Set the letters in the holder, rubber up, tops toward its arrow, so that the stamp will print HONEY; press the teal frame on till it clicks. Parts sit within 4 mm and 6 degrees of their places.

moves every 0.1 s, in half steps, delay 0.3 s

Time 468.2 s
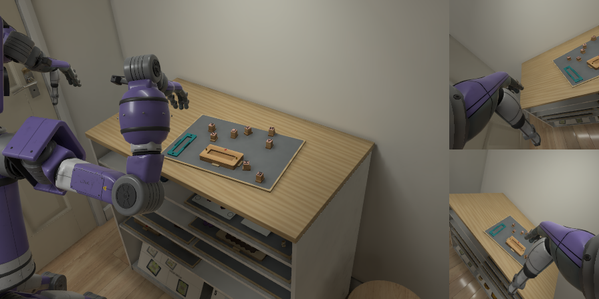C537 R446659503500600500533500594096t515488623i521606624m504606625r487607622e434667433 L360659549500600500466500406096t515512623i521394624m504394625r487393622e286617563

hold
B501499498
B502496493
B504491486
B507486478
B509482471
B510478464
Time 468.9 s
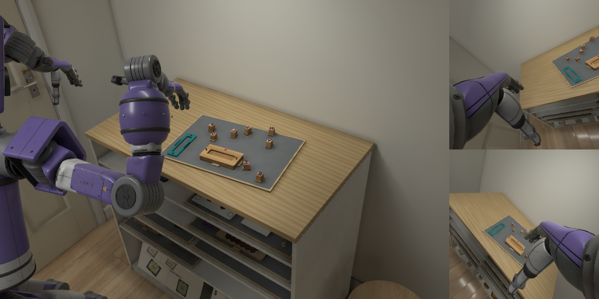C537 R448658500500600500535500594096t515488623i521606624m504606625r487607622e435667430 L363659549500600500464500407096t515512623i521394624m504394625r487393622e290617564

B512475458
B513472454
B515468449
B516466446
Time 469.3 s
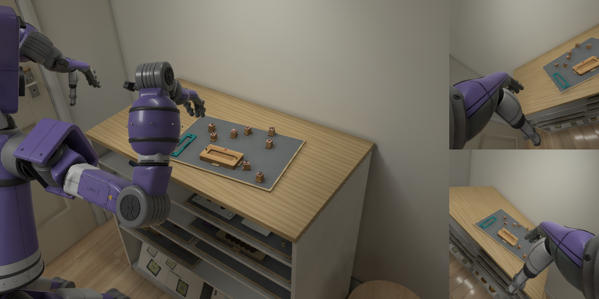C537 R461659487500600500545500589096t515488623i521606624m504606625r487607622e440667419 L381659544500600500454500411096t515512623i521394624m504394625r487393622e309617567

B516464442
B516463440
B517463439
B517462438
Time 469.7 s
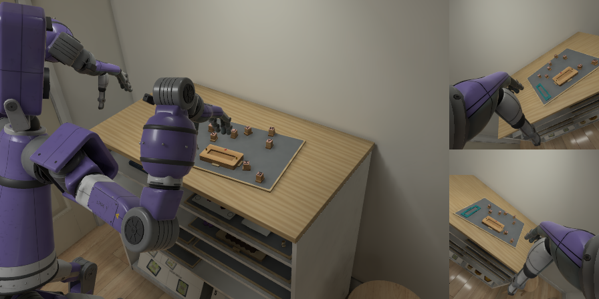C537 R478659463500600500559500581096t515488623i521606624m504606625r487607622e446667399 L409659533500600500440500420096t515512623i521394624m504394625r487393622e342617567

B517462438
B517462440
B517464442
B516466445
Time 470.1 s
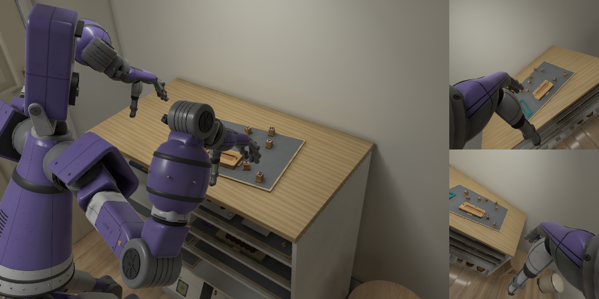C537 R491659434500600500573500568096t515488623i521606624m504606625r487607622e448667377 L437659515500600500426500432096t515512623i521394624m504394625r487393622e377617561

B514469449
B513471453
B512474458
B511478464
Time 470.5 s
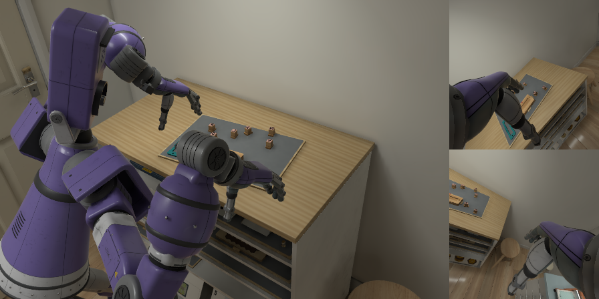C537 R499659405500600500584500555096t515488623i521606624m504606625r487607622e447667357 L459659495500600500416500446096t515512623i521394624m504394625r487393622e408617550

B508483471
B506486477
B505490484
B503495492
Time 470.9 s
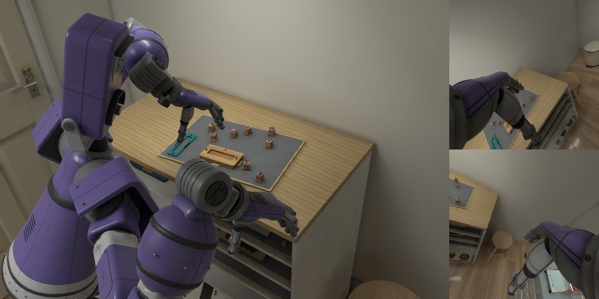C537 R501659385500600500589500545096t515488623i521606624m504606625r487607622e444667344 L471659479500600500410500456096t515512623i521394624m504394625r487393622e427617540

hold
hold
hold
hold
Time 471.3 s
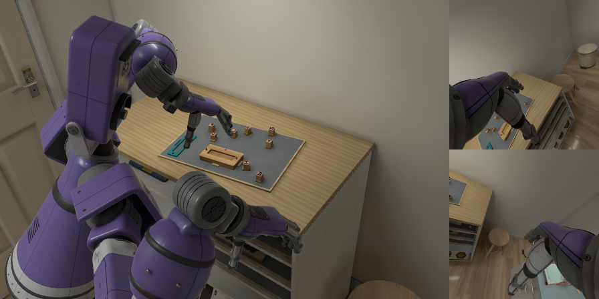C537 R502659380500600500591500542096t515488623i521606624m504606625r487607622e443667340 L474659474500600500409500458096t515512623i521394624m504394625r487393622e432617537

hold
hold
hold
hold
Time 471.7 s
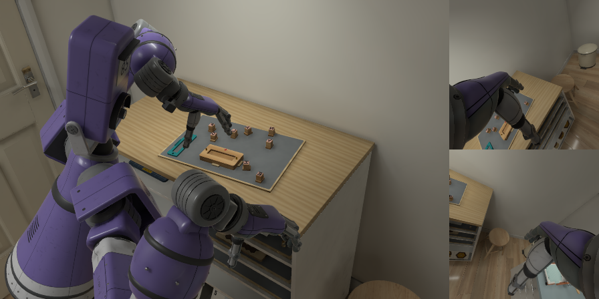C537 R501659380500600500591500542096t515488623i521606624m504606625r487607622e443667340 L474659475500600500409500458096t515512623i521394624m504394625r487393622e432617537

Li499500500m500507500r500502500
Li497500500m500533494r500520501
Li495500500m501555473r501552487
Lm502549457r502561457
Li497500500m502526462r502539448
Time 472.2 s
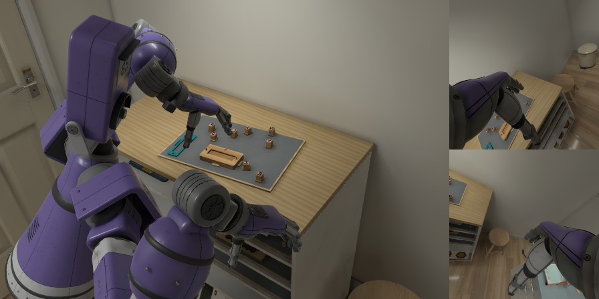C537 R501659380500600500591500542096t515488623i521606624m504606625r487607622e443667340 L474659475500600500409500458096t515512623i520394624m504399625r488395622e432617537

Lr502512463
Lm500502493r501502488
Lm500500495r500500495
Lm500500496
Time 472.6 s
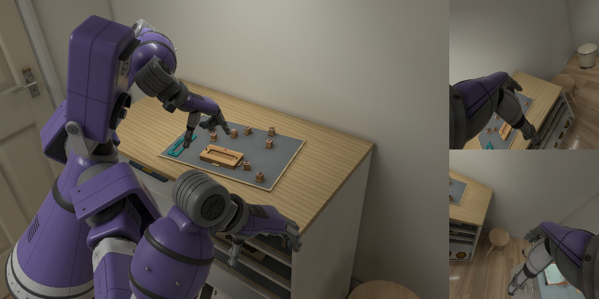C537 R501659380500600500591500542096t515488623i521606624m504606625r487607622e443667340 L474659475500600500409500458072t515512623i515395624m506456581r490460575e432617537

L499502498498500501500
L495508494492500506500
L492516486483498510500e500506507
L489522478475496516500e498506511
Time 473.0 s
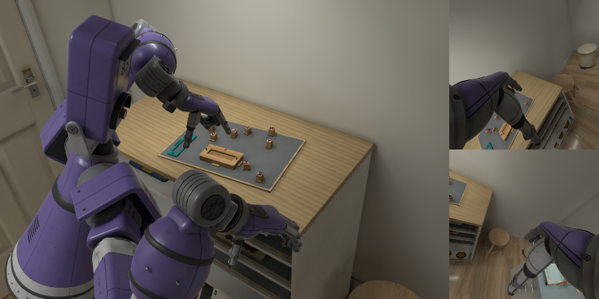C537 R501659380500600500591500542096t515488623i521606624m504606625r487607622e443667340 L474659475500600500409500458072t515512623i515395624m506456575r490460567e432617537

L481524470466494522500e499510516
L475524462456490527500e501518522
L472520454447484533500e500520524
L467510445439478542500e499524530
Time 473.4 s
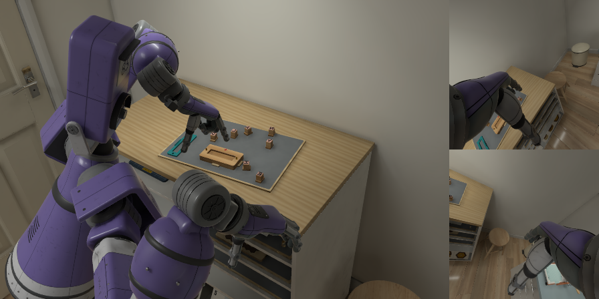C537 R501659380500600500591500542096t515488623i521606624m504606625r487607622e443667340 L471663470490598485411485458072t515512623i515395624m506457575r490460566e432619540

L467496440432472546500e498526531
L473478438427466553500e497530534
L483458438421458562500e497534537
L503438449419450569500e495538538
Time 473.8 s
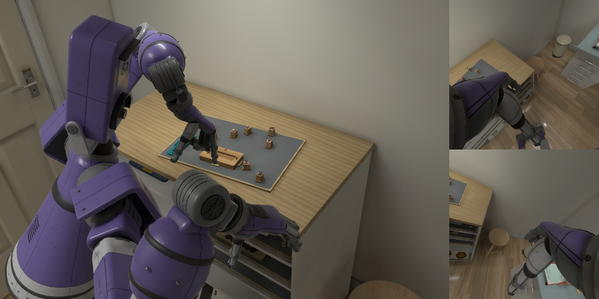C537 R501659380500600500591500542096t515488623i521606624m504606625r487607622e443667340 L464665457471578445426445461072t515512623i515395624m506457575r490460566e432624546

L525422462416440578500e492542540
L554414486415436584500e489542540
L584410511414430592500e486544542
L610426544417428597500e485546541
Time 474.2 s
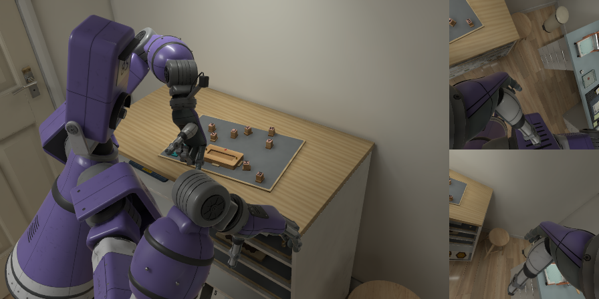C537 R501659380500600500591500542096t515488623i521606624m504606625r487607622e443667340 L462653443476518405472404489072t515512623i515395624m506457575r490460566e431631553

L632450577418426601500e482548540
L645482608419424603500e483548535
L647516635418420609500e479548535
L636552658418420609500e476546535
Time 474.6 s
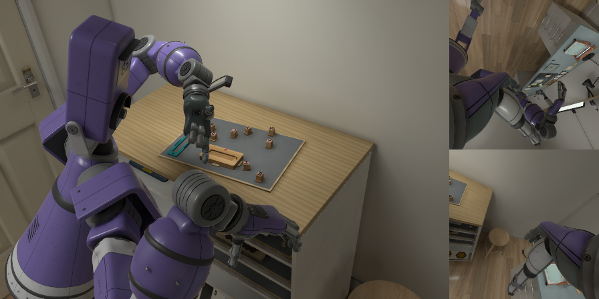C537 R501659380500600500591500542096t515488623i521606624m504606625r487607622e443667340 L485633449538460417529420552072t515512623i515395624m506457575r490460566e428640561

L613580670419422606500e474540529
L583608672421424602500e471540528
L551624666424426597500e470536527
L518632652430428590500e470532524
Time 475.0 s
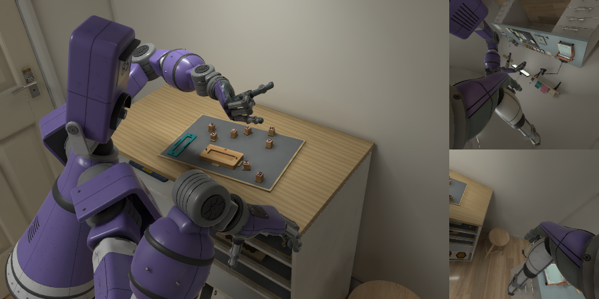C537 R501658380500600500591500542096t515488623i521606624m504606625r487607622e443667340 L517639482597486481518494598072t515512623i515395624m506457575r490460566e422649568

Re503502500 L489636631435432584500e472528520
L465632609439436579500
L450614585447442570500
L440608568455446567500
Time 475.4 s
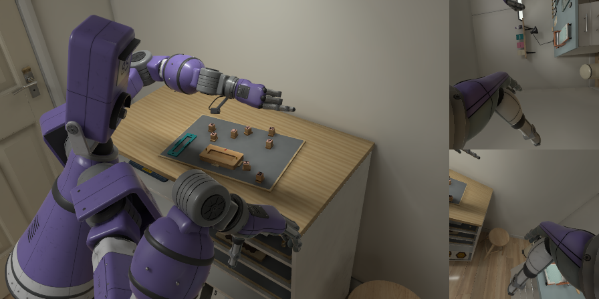C537 R501659380500600500591500542096t515488623i521606624m504606625r487607622e443667340 L525670518580557521452538579072t515512623i515395624m506457575r490460566e416657573

L437588550462454557500
L443568534471464545500
L449552525476470539500
L459536515482478530500
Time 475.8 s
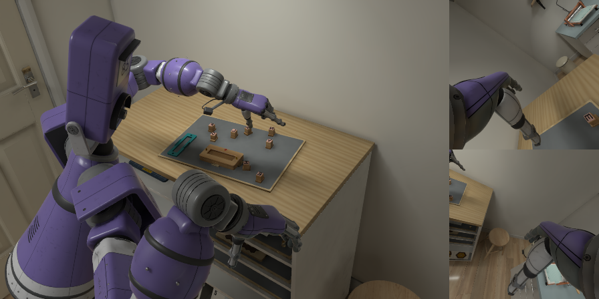C537 R501659380500600500591500542096t515488623i521606624m504606625r487607622e443667340 L512696535531594515410524536072t515512623i515395624m506457575r490460566e410661576

L471524508488484521500
L486512505495492511500
hold
hold
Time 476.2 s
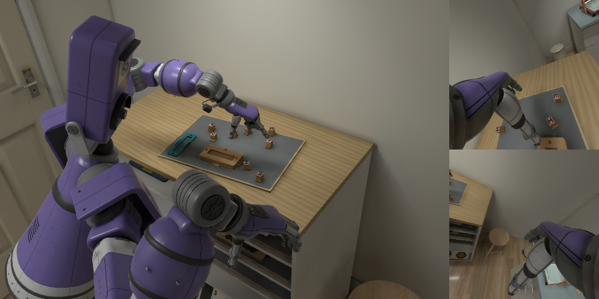C537 R501659380500600500591500542096t515488623i521606624m504606625r487607622e443667340 L500707540503600501401503513072t515512623i515395624m506457575r490460566e408662577

L500504500t500499500i500505501
L500510500t500494502i500511502
L500516500t500489501i500515501
L500520500t500485501i500513500
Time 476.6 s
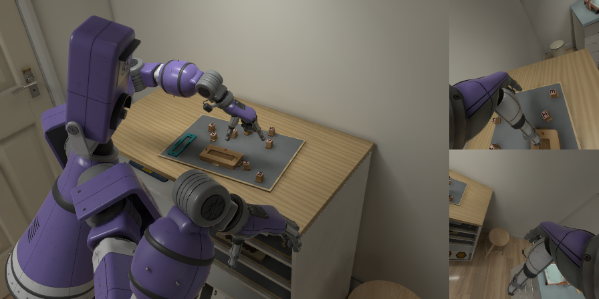C537 R501659380500600500591500542096t515488623i521606624m504606625r487607622e443667340 L499708540500600500401500511071t515512623i515395624m506457575r490460566e408663577

L500522500i500511500
L500526500t500490500i500512500
L500528500t500489500i500512500
L500528500t500489500i500512500
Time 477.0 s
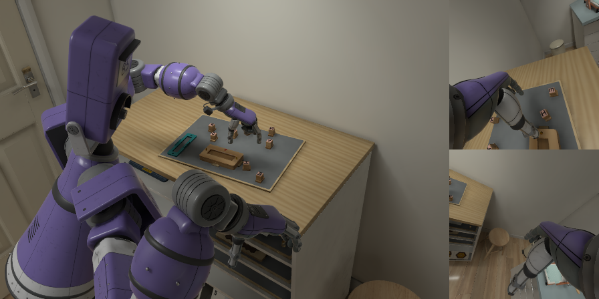C537 R501659380500600500591500542096t515488623i521606624m504606625r487607622e443667340 L499712540500600500401500511049t515498625i515412625m506457575r490460566e408664577

L499528498t500490500i500505500
L500526500t500491500i500505500
L498522501t500491500i500504500
L500516500t500497499i500507499m500500499r500500499
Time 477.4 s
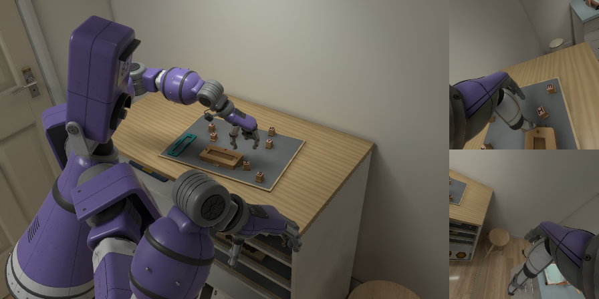C537 R501659380500600500591500542096t515488623i521606624m504606625r487607622e443667340 L499718540500600500401500511029t515486625i515427626m506457574r490460566e408667577

L500512500t501484496i502520495m500500497r500500497
L500508500t500499500i500501500m500499500r501500500
Lt501490498i501507498m500500499r500500499
Lt499505501i499490502m500500502r500500502
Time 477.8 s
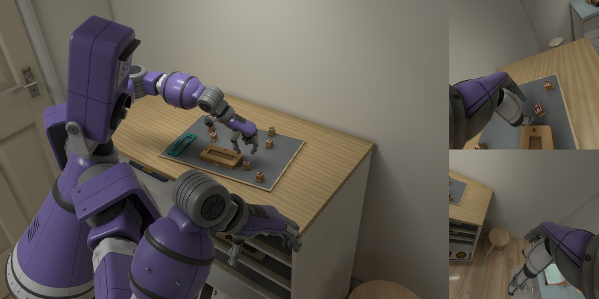C537 R501659380500600500591500542096t515488623i521606624m504606625r487607622e443667340 L499722540500600500401500511017t515477624i515434625m506457574r490460566e408669577

Lt499504501
Lr500500501
L499502498
L497514490
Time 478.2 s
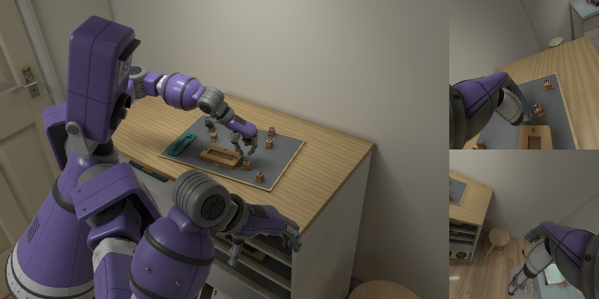C537 R501659380500600500591500542096t515488623i521606624m504606625r487607622e443667340 L499723540500600500401500511009t516471623i516437624m506457574r490460566e408669577

L499526481498500501500
L499534481
L499534486
L499528491
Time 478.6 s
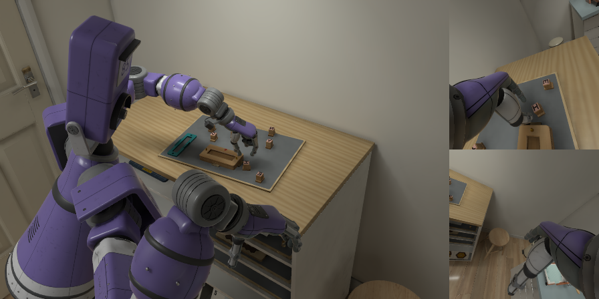C537 R501659380500600500591500542096t515488623i521606624m504606625r487607622e443667340 L498725538500600500401500511016t515475624i515432625m506457574r490460566e409671577

L499516498
L500510500
hold
hold
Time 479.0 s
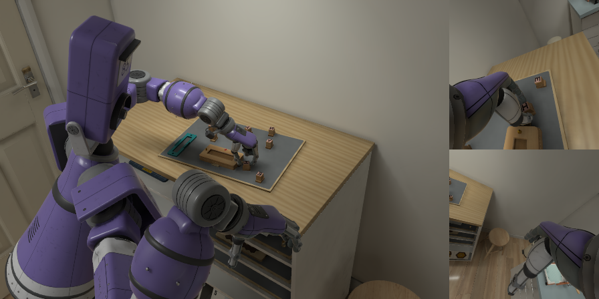C537 R501659380500600500591500542096t515488623i521606624m504606625r487607622e443667340 L498732536500600500401500511016t515475624i515432625m506457574r490460566e410674577

Lt500496500i499502500
Lt500494500i499504500
Li500504500
Lt500495500i500505500
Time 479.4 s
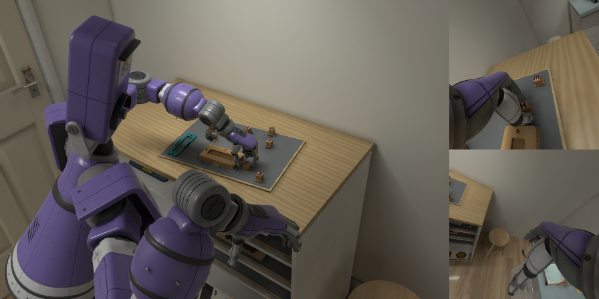C537 R501659380500600500591500542096t515488623i521606624m504606625r487607622e443667340 L498732536500600500401500511015t515474624i515432625m506457574r490460566e410674577

Lt500496500i500505500
Lt500499500i500501500
Lt501494498i501506498m500500499r500500499
Lt501487496i502513496m500500497r500500497
Lt502483494i503516494
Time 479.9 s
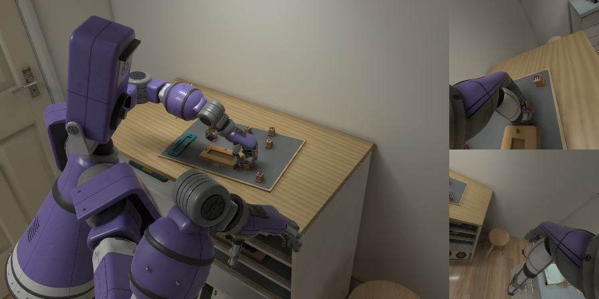C537 R501659380500600500591500542096t515488623i521606624m504606625r487607622e443667340 L498732536500600500401500511007t515469625i515436626m506457574r490460566e410674577

Lm500500497r500500497
Lt502483494i503516494m500500497r500500497
Lm500500497
Lt501484495m500500497r500500497
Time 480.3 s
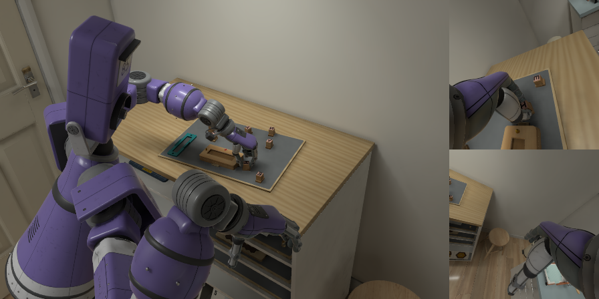C537 R501659380500600500591500542096t515488623i521606624m504606625r487607622e443667340 L498732536500600500401500511005t515467624i516438625m506456571r490460563e410674577

L500498500
L500488500m500500497r500499497
L500476500
L498464501500490500500t502484495m500500497r500499498e498480501
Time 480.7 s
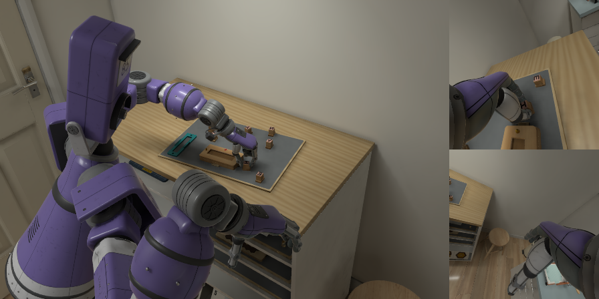C537 R501659380500600500591500542096t515488623i521606624m504606625r487607622e443667340 L498732536500600500401500511005t515467624i516438625m506456568r490460559e410674577

L495454504500478500500e500474500
L491452509501464502500e498476501
L485462513501454502500m500499498r500499499e498482501
L480474517500450500500e500488500
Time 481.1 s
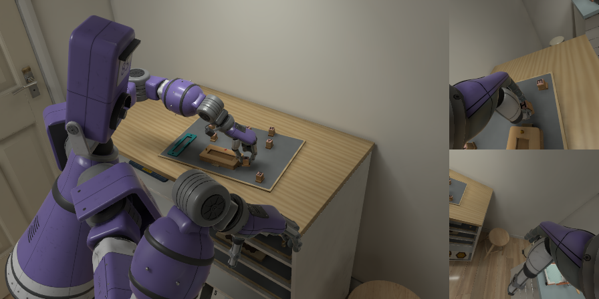C537 R501659380500600500591500542096t515488623i521606624m504606625r487607622e443667340 L498724536500600500400500503005t515467624i516438625m507456564r490458557e409670577

L478486521500450500500e498492501
L475494523500450500500
L473498524501450502500
L473504524501448502500
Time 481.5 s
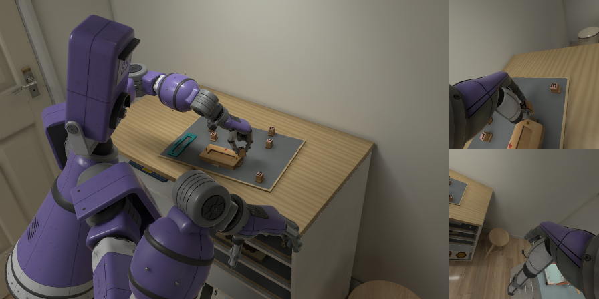C537 R501659380500600500591500542096t515488623i521606624m504606625r487607622e442667340 L494719540500600499405500467006t515467624i516438625m507455562r490457556e409667577

L474506522500450500500t503484495
L478508518500450500500
L483508515501452502500e525498490
L490506507501464502500
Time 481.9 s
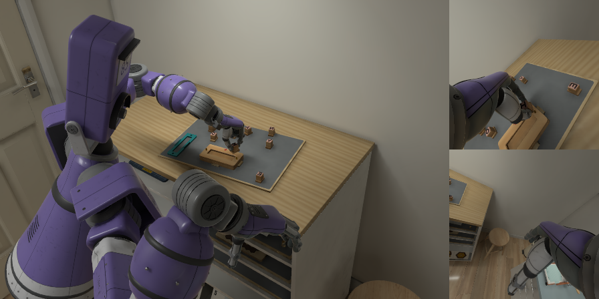C537 R501659380500600500591500542096t515488623i521606624m504606625r487607622e442667340 L488719545500600499425500434006t515467624i516438625m507455562r490457556e409668577

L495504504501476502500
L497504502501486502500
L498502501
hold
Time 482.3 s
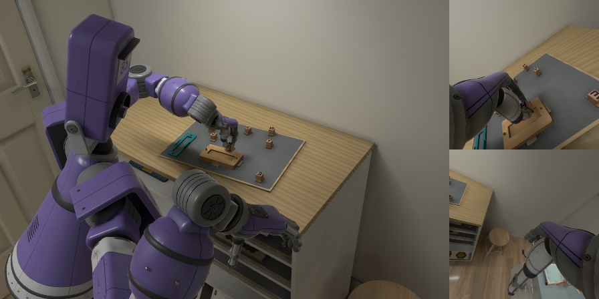C537 R501659380500600500591500542096t515488623i521606624m504606625r487607622e442666340 L485720547500600500446500416006t516467624i516438625m507455562r490457556e414668575

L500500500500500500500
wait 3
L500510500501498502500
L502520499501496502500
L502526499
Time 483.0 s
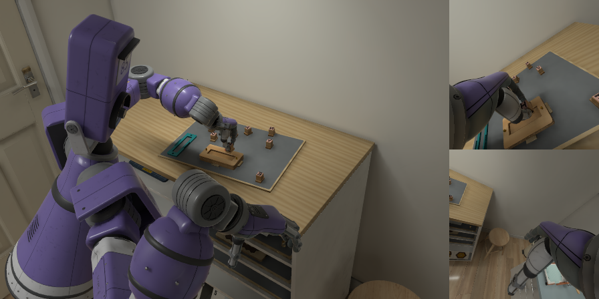C537 R501659380500600500591500542096t515488623i521606624m504606625r487607622e442666340 L485720547500600500449500414006t516467624i516438625m507455562r490457556e414668575

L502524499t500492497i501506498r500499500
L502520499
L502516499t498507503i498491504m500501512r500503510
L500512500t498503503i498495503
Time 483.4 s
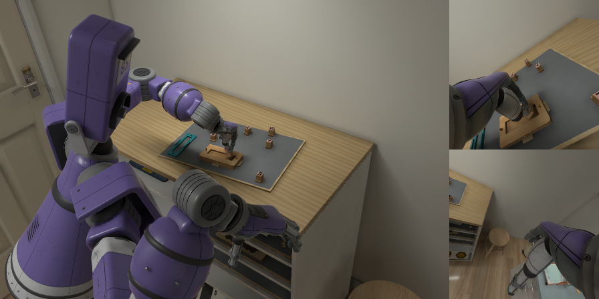C537 R501659380500600500591500542096t515488623i521606624m504606625r487607622e442666340 L485725547499600500450500413000t517458622i518447622m507455562r490457556e415671574

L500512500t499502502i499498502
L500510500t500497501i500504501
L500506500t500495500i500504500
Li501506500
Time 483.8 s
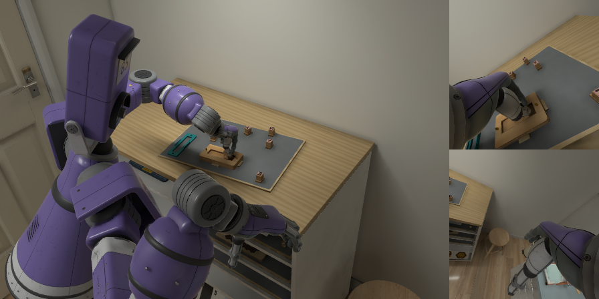C537 R501659380500600500591500542096t515488623i521606624m504606625r487607622e442666340 L485728547499600500450500413000t515462624i516442625m507457574r490460565e416672574

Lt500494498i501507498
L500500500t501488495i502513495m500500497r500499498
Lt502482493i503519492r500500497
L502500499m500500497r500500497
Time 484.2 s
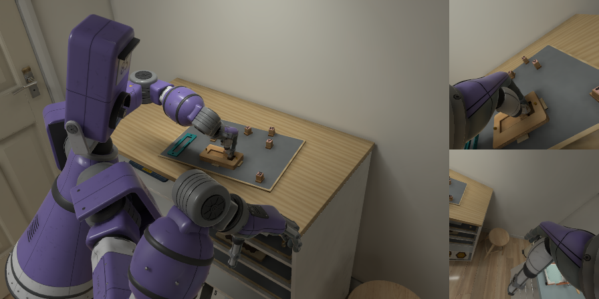C537 R501659380500600500591500542096t515488623i521606624m504606625r487607622e442666340 L485729547499600500450500413000t515458625i517446626m507456574r490460566e416673574

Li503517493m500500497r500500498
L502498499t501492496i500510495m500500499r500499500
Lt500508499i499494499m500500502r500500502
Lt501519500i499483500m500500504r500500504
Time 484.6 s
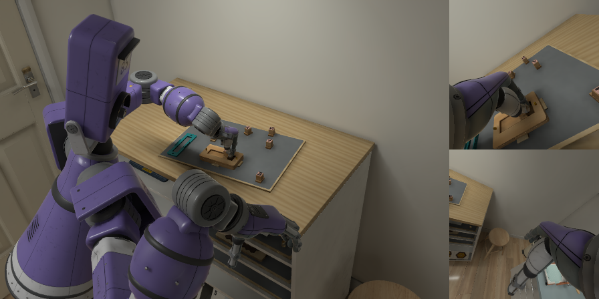C537 R501659380500600500591500542096t515488623i521606624m504606625r487607622e442666340 L486729547499600500450500413000t515457624i517448626m507456570r490460562e416673574

Lt500519501i498482501m500500504
Lt500513501
hold
Lt500501500i500499500
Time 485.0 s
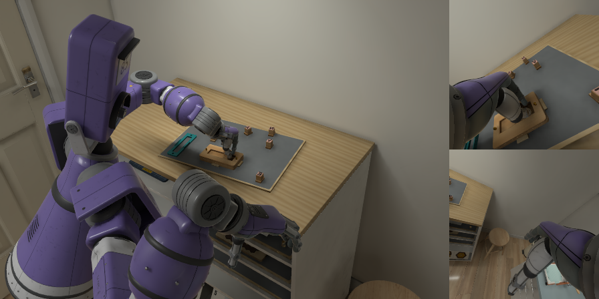C537 R501659380500600500591500542096t515488623i521606624m504606625r487607622e442666340 L486729547499600500450500413012t515472624i515434625m507456574r490460566e416673574

hold
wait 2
L496500505
L493498507
L487498509
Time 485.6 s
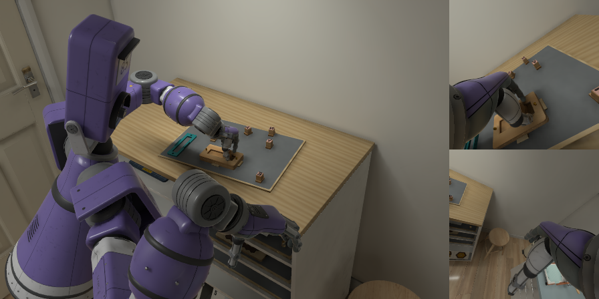C537 R501659380500600500591500542096t515488623i521606624m504606625r487607622e442666340 L486729547499600500450500413019t515477624i515430626m507456574r490459566e416673574

L485498511
L489500508
L492500506t500499500
hold
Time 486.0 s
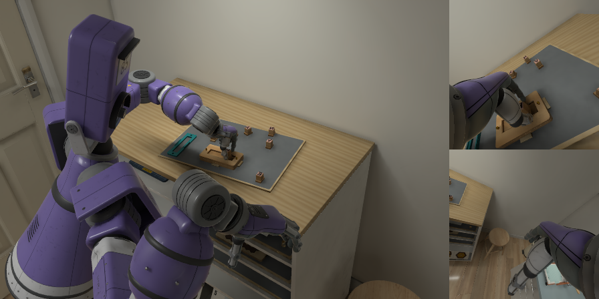C537 R501659380500600500591500542096t515488623i521606624m504606625r487607622e442666340 L483728549499600500450500413019t515477624i515430626m507456574r490459566e413672575

L498500501
hold
hold
L501502502488506504500
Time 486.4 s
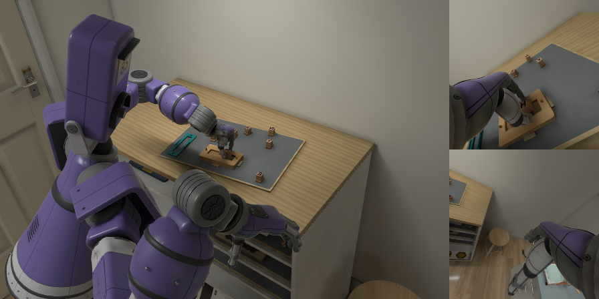C537 R501659380500600500591500542096t515488623i521606624m504606625r487607622e442666340 L482728550499600500450500413018t515476624i515430626m507456574r490459566e412672576

L502502506476514505500
L501500509471516504500
L501500509474514504500
L501500504482510503500
hold
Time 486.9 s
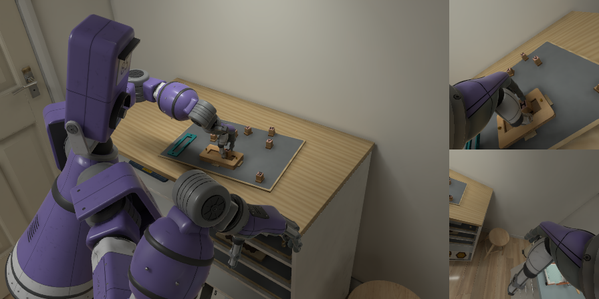C537 R501659380500600500591500542096t515488623i521606624m504606625r487607622e442666340 L482729550496599486444486419018t515476624i515430626m507456574r490459566e406672578

hold
Lt500497500i500503500
Lt500495500i500505500
Lt500495500i500505500
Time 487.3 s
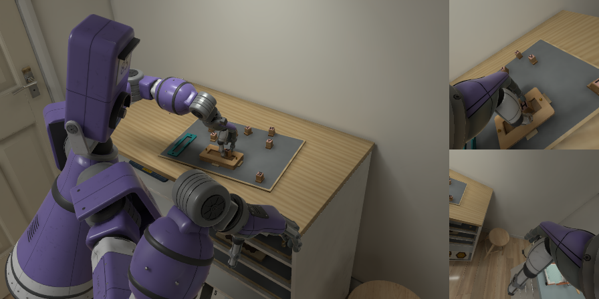C537 R501659380500600500591500542096t515488623i521606624m504606625r487607622e442666340 L482729550494598479440479423018t515476624i515430626m507456574r490459566e404672578

Lt500496500i500505500
Lt500496500i500505500
Lt500496500i501505500
Lt500498500i500501500
Lt500494498i501507498m500500499r500500499
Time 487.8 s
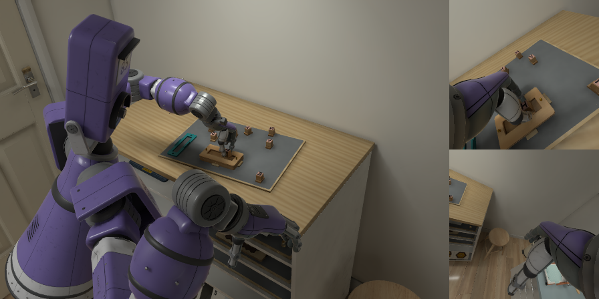C537 R501659380500600500591500542096t515488623i521606624m504606625r487607622e442666340 L482729550494598479440479422009t515470624i515436626m507456574r490459566e404672578

Lt501488496i502514495m500500497r500500497
Lt501483494i503519493
Li503517494m500500497r500500497
Lt502483495i503517494m500500497r500500497
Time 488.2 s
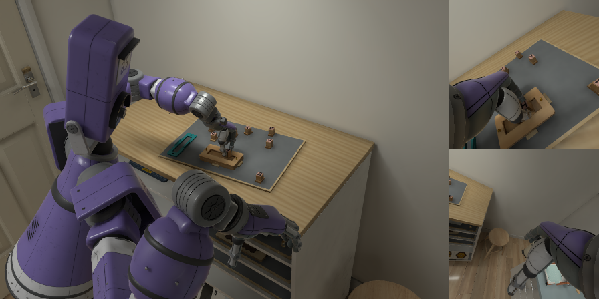C537 R501659380500600500591500542096t515488623i521606624m504606625r487607622e442666340 L482729550494598479440479422006t515469624i516438626m507456573r490459565e404672578

Lm500500497
Lm500500497r500500497
hold
L502500499502498499500m500500497r500499497
